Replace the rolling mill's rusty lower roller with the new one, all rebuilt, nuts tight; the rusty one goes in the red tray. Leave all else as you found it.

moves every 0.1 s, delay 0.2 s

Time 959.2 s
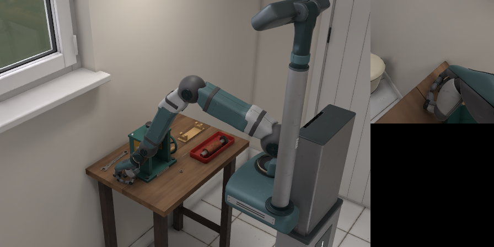C531 R433817651500600500410500543002t518534606i518558608m507544567e503690622

R500477500
R500468501m500501498
R500459501
R500453500
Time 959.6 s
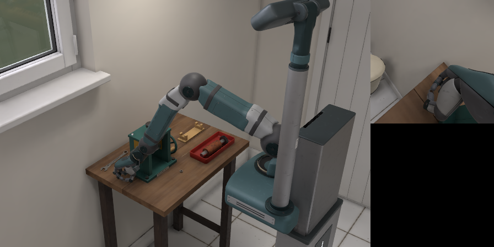C531 R433812651500600500410500543002t518534606i518558608m507544565e505686621

R500449500
R500449500
R500449500
R500449501
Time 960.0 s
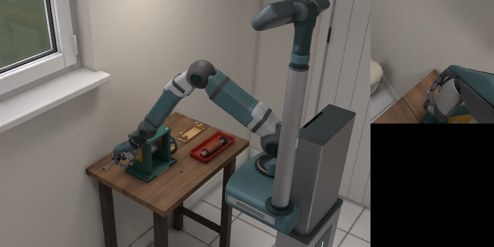C531 R433793651499600500410499543002t518534606i518558608m507545563e512672618

R502451505500501499500
R505454512500502500500
R510468526500505500500
R515483538500507500500
